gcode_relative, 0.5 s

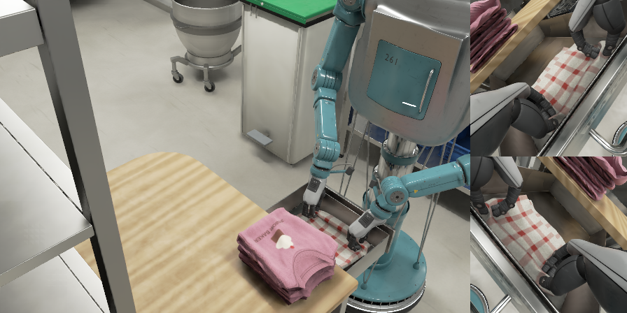R 344 -80 697, -21 0 -98, 97 14 -21, 8, tips 14 38 123, 21 59 125, 4 62 124. L 347 101 695, -21 0 -98, -95 24 20, 7, tips 16 -38 123, 21 -59 125, 4 -61 125. Base. Camera 1332 577 1848, -54 -57 -62, -73 68 0

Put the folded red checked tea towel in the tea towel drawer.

T1 G91 G1 X0.0 Y0.0 Z0.0 A0.0 B0.0 C0.0 S29.5
T1 M100 (thumb) 0.6 -3.0 0.7
T1 M100 (index) -0.1 2.9 0.1
T1 M100 (middle) 0.0 2.9 0.6
T2 G91 G1 X0.0 Y0.0 Z0.0 A0.0 B0.0 C0.0 S28.3
T2 M100 (thumb) -0.4 2.7 0.3
T2 M100 (index) -0.2 -2.3 0.0
T2 M100 (middle) -0.1 -2.0 -0.1
